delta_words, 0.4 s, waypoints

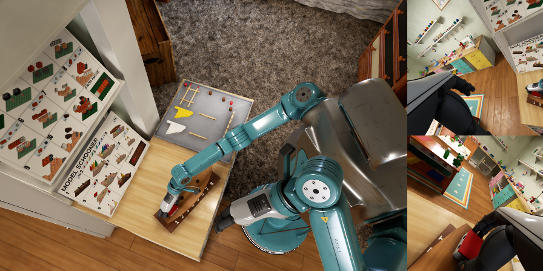R -150 1168 241, -1 100 -3, -65 -3 -76, 57, tips 15 11 125, 21 83 126, 4 83 125. L 89 603 110, 0 100 0, 94 0 33, 96, tips 15 12 123, 21 -106 124, 4 -106 125. Base. Camera 1273, 0 88 47, 100 0 0

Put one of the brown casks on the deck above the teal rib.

R right 11 up 33 away 26 tipaway 0t500500500i500500500m500500500
